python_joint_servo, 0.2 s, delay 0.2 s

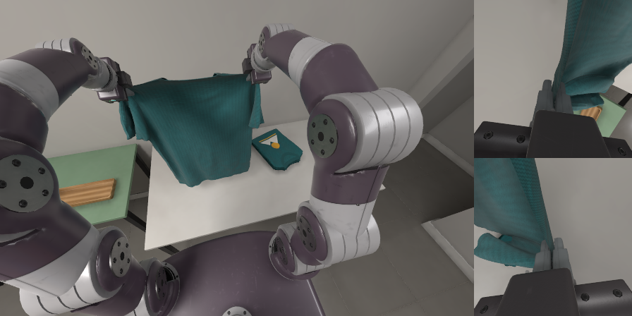R joints 1 -1 15 82 2 36 -92, 567 -196 1575, 74 0 -67, 67 0 74, 6. L joints 2 11 -10 97 3 35 -94, 567 200 1574, 74 -1 -68, -68 0 -74, 7. Torso joints 991. Base. Camera 15 -17 1860, 60 -14 -79, -23 -97 0
right.servo_j([0.024, -0.019, 0.254, 1.440, 0.036, 0.633, -1.612])
right.gripper.move(0.006)
left.servo_j([0.036, 0.191, -0.174, 1.689, 0.057, 0.606, -1.639])
left.gripper.move(0.007)
torso.move(0.991)
base.move(0.000, 0.000, 0.000)

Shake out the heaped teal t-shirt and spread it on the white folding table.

right.servo_j([0.028, -0.020, 0.254, 1.439, 0.038, 0.634, -1.615])
right.gripper.move(0.005)
left.servo_j([0.040, 0.190, -0.174, 1.689, 0.060, 0.608, -1.644])
left.gripper.move(0.004)
